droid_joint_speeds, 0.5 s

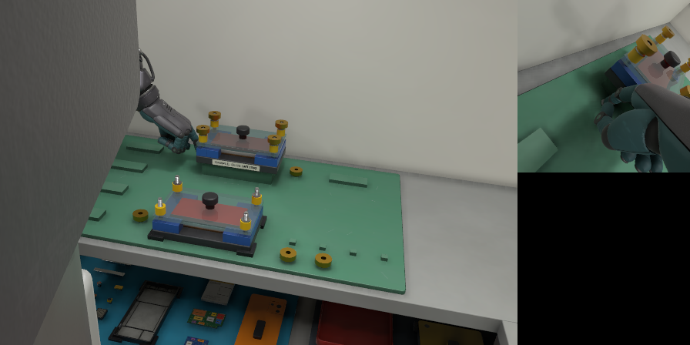R joints 1 77 290 -33 -78 96, 813 -110 22, 0 9 -100, 0 -100 -9, 0, tips 33 78 94, 29 111 115, 6 29 74, -8 26 68, -19 29 64. Torso joints 710. Base. Camera -204 -227 536, 88 -7 -47, -5 -100 5

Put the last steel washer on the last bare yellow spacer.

[0.00, -0.01, 0.002, 0.00, 0.01, 0.00, 1.00, 0.000, 0.000, 0.000, 0.000, 0.000, 0.000, 0.000, 0.000, 0.000, 0.000, 0.000, 0.000, 0.000, 0.000, 0.000, 0.000, 0.000, 0.000, 0.000]
